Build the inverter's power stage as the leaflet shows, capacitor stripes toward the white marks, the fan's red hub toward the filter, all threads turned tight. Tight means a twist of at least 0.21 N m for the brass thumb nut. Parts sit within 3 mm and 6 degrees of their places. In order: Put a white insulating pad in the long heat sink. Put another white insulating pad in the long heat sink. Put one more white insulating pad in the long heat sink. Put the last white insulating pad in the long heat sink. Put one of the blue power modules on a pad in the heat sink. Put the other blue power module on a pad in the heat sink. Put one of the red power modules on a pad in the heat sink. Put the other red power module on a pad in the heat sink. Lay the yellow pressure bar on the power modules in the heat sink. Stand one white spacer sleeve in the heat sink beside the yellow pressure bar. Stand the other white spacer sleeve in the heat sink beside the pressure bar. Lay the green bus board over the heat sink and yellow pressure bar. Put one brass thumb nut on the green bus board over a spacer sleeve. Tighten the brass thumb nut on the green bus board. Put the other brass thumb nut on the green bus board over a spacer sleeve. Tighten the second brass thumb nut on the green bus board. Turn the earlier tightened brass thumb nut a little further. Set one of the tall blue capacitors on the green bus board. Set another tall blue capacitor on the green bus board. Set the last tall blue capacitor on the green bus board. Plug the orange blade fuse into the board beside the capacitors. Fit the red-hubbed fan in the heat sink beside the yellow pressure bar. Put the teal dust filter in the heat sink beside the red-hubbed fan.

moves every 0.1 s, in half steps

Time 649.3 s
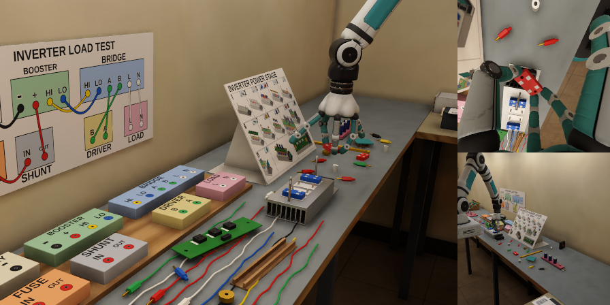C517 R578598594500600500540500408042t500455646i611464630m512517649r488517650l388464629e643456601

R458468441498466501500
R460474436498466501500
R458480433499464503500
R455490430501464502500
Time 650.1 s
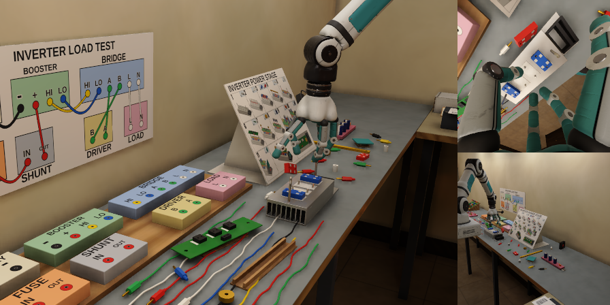C517 R558597565500600500581500441037t500457647i611464630m511514648r489514649l388464629e633468588

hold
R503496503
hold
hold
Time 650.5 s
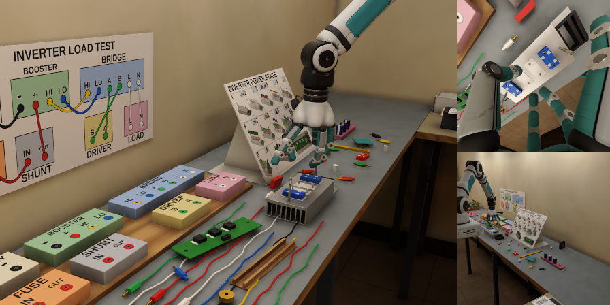C517 R558599563500600499583500444038t500455647i611464630m511514648r489514649l388464629e632470587

hold
hold
Rt500493500i495502504m501503500r499503500l501500501
Ri494502505l506501505
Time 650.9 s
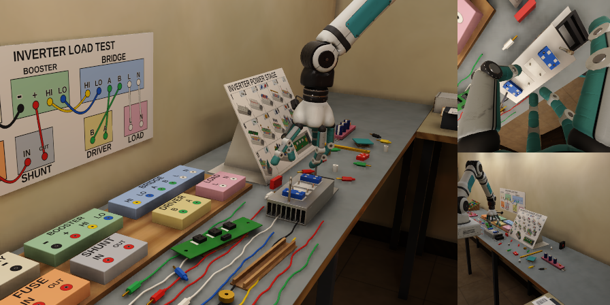C517 R557599563500600499583500444039t500454647i610464630m511514648r489515649l388464629e632470587

Rt500493500i494502505
Rt500495500i494502504m502503500r498502500l506502505
Ri494502504r498502500l506502505
Ri494502504m502502500r498502500l506502504
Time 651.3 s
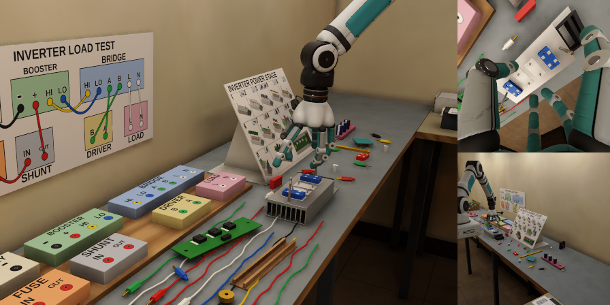C517 R557599563500600499583500444049t500446647i602466636m513518648r487518649l395466635e632470587

Ri494502504m502502500r498502500l506502504
Ri494502504m502502500r498502500l506502504
Ri494502504r498502500l506502504
Ri494502503m500501499l506502504
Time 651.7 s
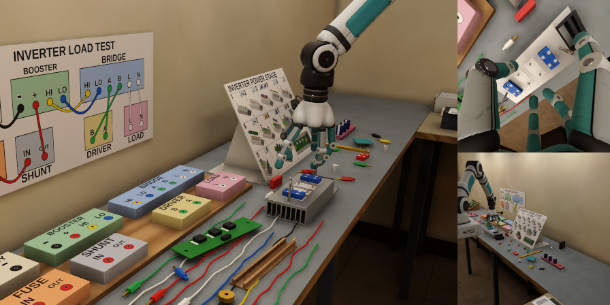C517 R557599563500600499583500444054t500445647i594469641m515520648r485520649l403469641e632470587

Ri494502503r500501499l506502504
Ri493502503m499500499l507502503
Ri476508508r501499498l524508509
Ri476508507l524508508
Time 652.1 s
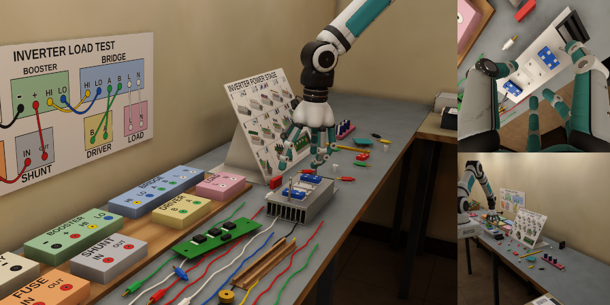C517 R557599563500600499583500444053t500445647i578474648m514520647r486520647l420474648e632470587

Ri475508505l525508506
Ri475508502l525508503
Ri475508500l525508501
Ri476508498l525508499
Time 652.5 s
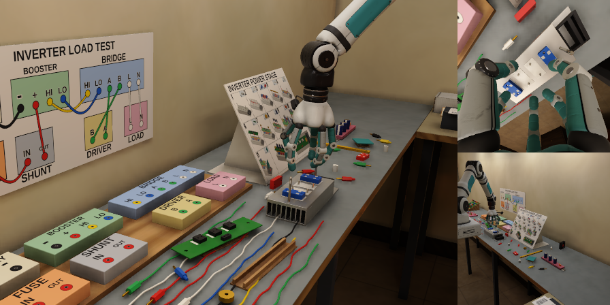C517 R557599563500600499583500444053t500445647i547484651m514520647r486520646l450484653e632470587

Ri476508496l524508496
R503494501i477508493l522507495
R506476498i478508492l515505495
R509452496i479507490l508503497
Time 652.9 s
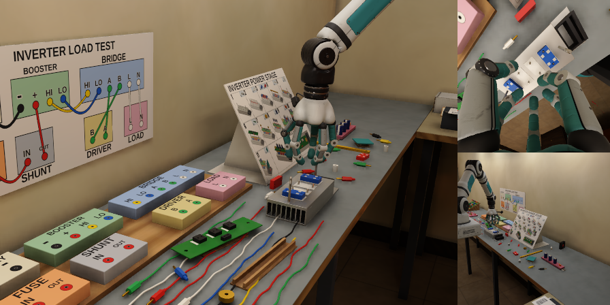C517 R558596563500600499583500444053t500445647i519494643m514520647r486520646l475492647e633469587

R510424494i480506488
R508406493i481506486
R503396490i483506485
R496392489500502500500i485505483
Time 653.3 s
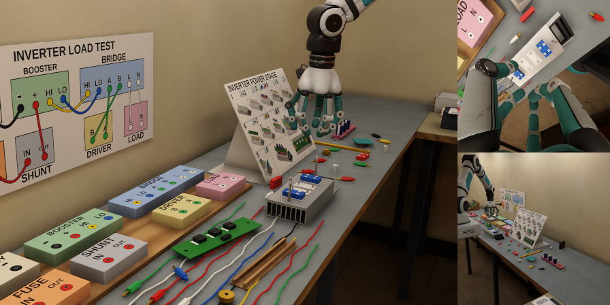C517 R558576561500600499583500444053t500445647i496501626m514520647r486520646l476493647e641460589

R484392487500512500500i486504482
R475396486498522501500i488504481
R460402486496530501500i490503481
R445408487497536503500i494502484
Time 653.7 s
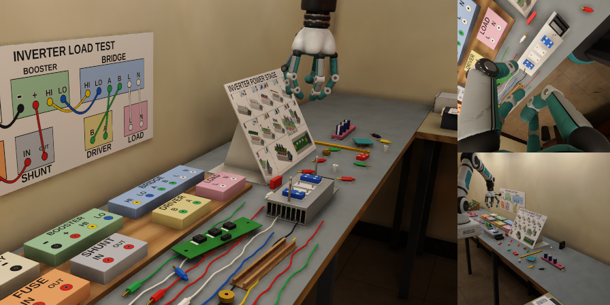C517 R553556558499600498574500432053t500445647i483506606m514520647r486520646l476493647e644457590

R429426494497540503500i497501487
R418442500495540504500
R420466514496538506500
R432488529498536505500
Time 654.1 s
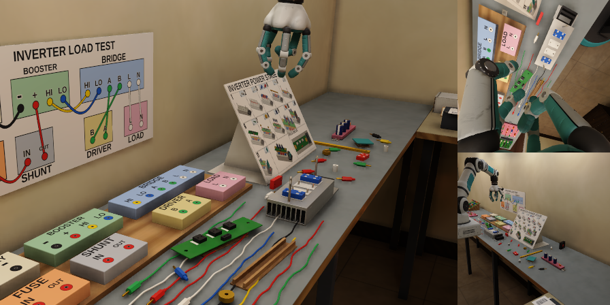C517 R534544558494600496548500412053t500445647i480506594m514520647r486520646l476493647e636465589

R460512546498536505500
R487532559498538505500
R509554567498542507500
R524574566498546507500
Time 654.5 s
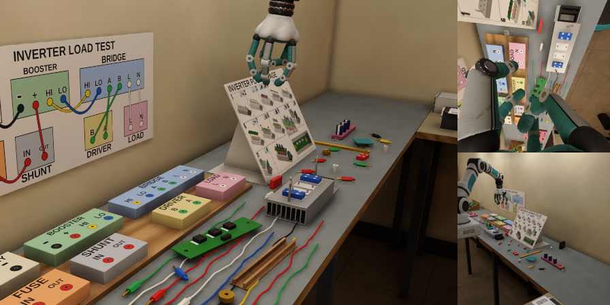C517 R531553571490599497519499402053t500445647i480507593m514520647r486520646l476493647e634466593

R528586556500548506500
R528592545501548508500
R526596539501548508500
R524598534502546506500
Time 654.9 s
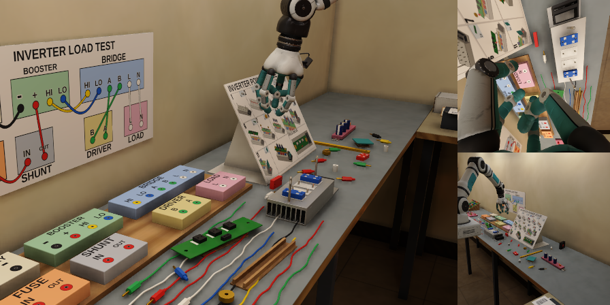C517 R536573581485599502483500401053t500445647i480507593m514520647r486520646l476493647e635464596

R522600528502542506500
R518602523502540506500
R516604519502538506500
R515602516502534506500
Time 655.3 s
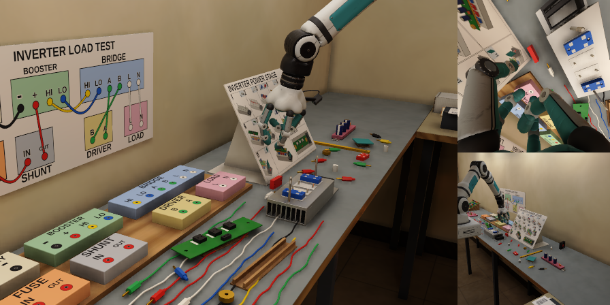C517 R539597586483598509455500411053t500445647i480507593m514520647r486520646l476493647e629470595

R514598514501526504500
R511590511501518502500
R507570508501508502500
R507546506
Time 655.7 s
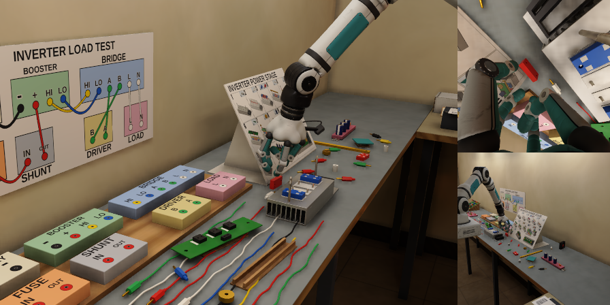C517 R540614588483598511446500416053t500445647i480507593m514520647r486520646l476493647e623480594

R506522504
hold
hold
hold
R503508501
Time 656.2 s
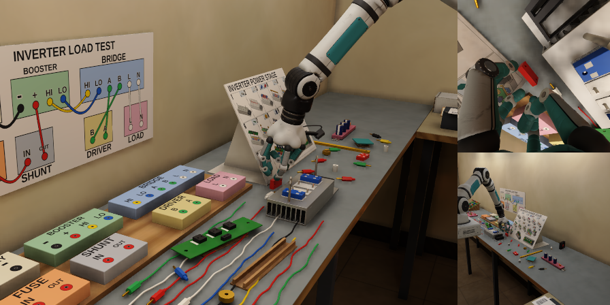C517 R541616588483598511446500416053t500445647i480507593m514520647r486520646l476493647e622481594

R503516501500498500500
R504520500
R502516499
R502514499
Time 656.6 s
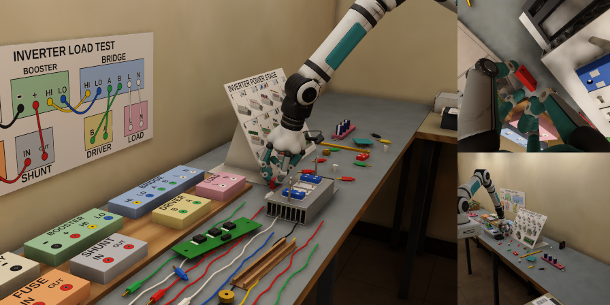C517 R541621588483598511447500416053t500445647i480507593m514520647r486520646l476493647e620484594

R503512501
R503508501
R503504501
hold
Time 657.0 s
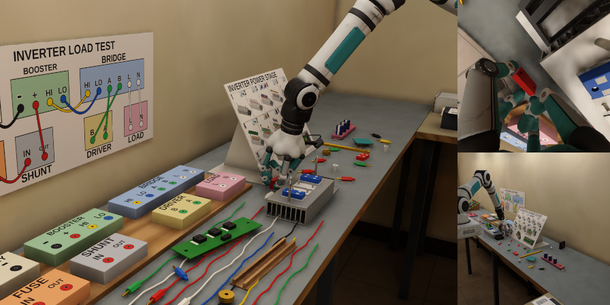C517 R541623588483598511447500415053t500445647i480507593m514520647r486520646l476493647e619486593

hold
R506496498499502496500
R507492497495504493500
R509492494494506491500
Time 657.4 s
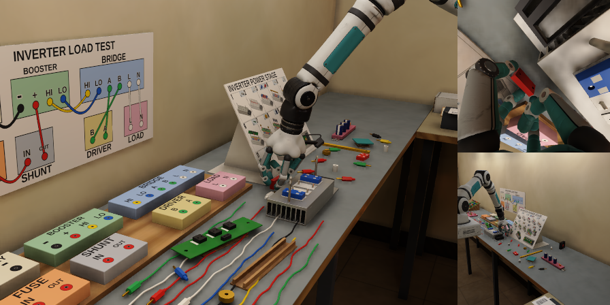C517 R541623588485598510445500416053t500445647i480507593m514520647r486520646l476493647e619486594

R509492494494508491500
R509492494493506492500
R507492497492506490500
R507492497492506490500
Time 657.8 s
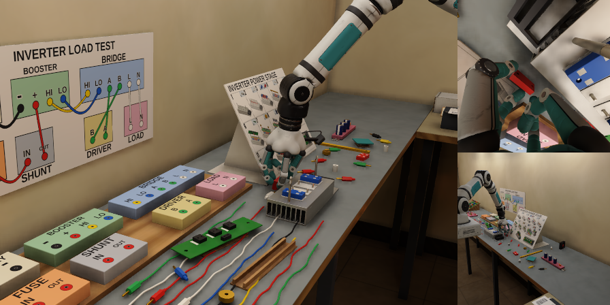C517 R543621586492600506441500419053t500445647i480507593m514520647r486520646l476493647e619486595

R507494497493506492500
hold
R504498500499500498500
hold
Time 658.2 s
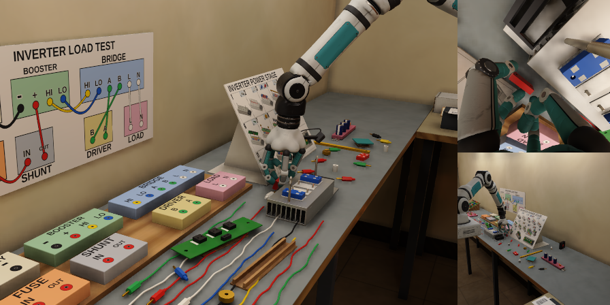C517 R544621586496600503439500421053t500445647i480507593m514520647r486520646l476493647e618487595

hold
hold
R504496499497502497500
R506494498495504493500
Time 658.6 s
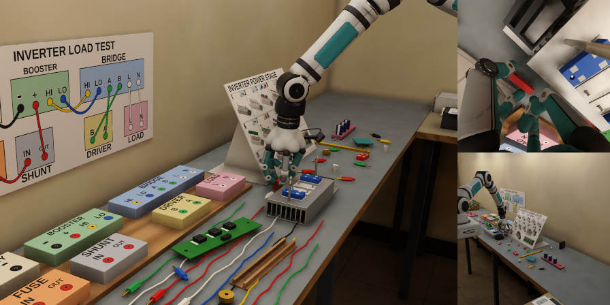C517 R544621585497600502439500421053t500445647i480507593m514520647r486520646l476493647e618487595

R506494500495504493500
R506496500493504494500
R506496500
hold
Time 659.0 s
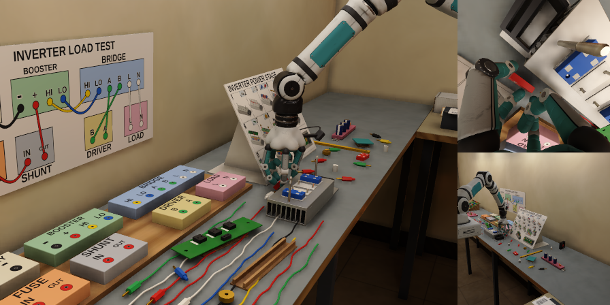C517 R545621585502600498437500422053t500445647i480507593m514520647r486520646l476493647e618488596

hold
hold
hold
hold
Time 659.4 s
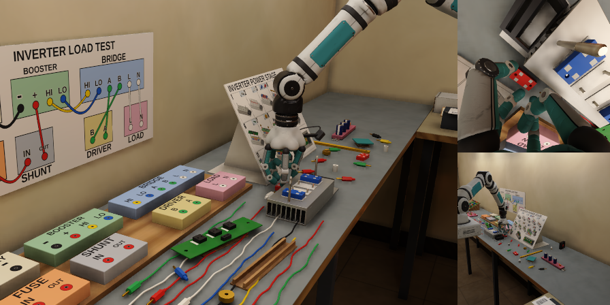C517 R545620585502600498437500422053t500445647i480507593m514520647r486520646l476493647e618488596

R497500508501496502500
R492502512503490503500
R495508509503492503500
R500512504
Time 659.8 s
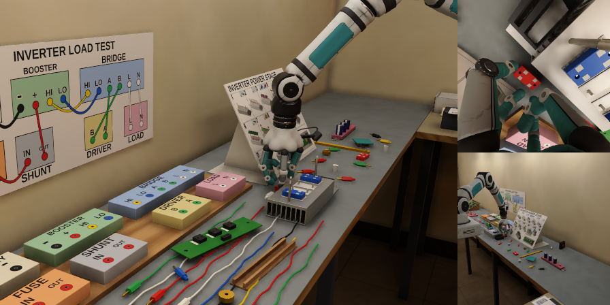C517 R544621587501600500441500420053t500445647i480507593m514520647r486520646l476493647e617489597

R503514501
R503512501
R503510501
R503508501
